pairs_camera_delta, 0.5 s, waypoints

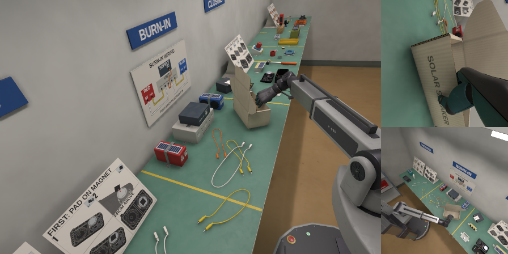R 437 -137 1317, -11 38 92, -90 35 -25, 0, tips 17 44 121, 23 57 122, 4 53 123, -12 50 118, -27 54 107. Base. Camera 785, -15 -80 -58

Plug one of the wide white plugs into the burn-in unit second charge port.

position x=+20 y=-5 z=-3 rotation rx=+2.2 ry=+13.1 rz=+9.5 thumb thumb_x=+3 thumb_y=+37 thumb_z=-26 index index_x=-3 index_y=-21 index_z=-8 middle middle_x=+1 middle_y=-15 middle_z=-8 ring ring_x=+1 ring_y=-4 ring_z=-2 little little_x=+0 little_y=+0 little_z=+0 | base forward=+0 left=+0 turn_left=+0.0
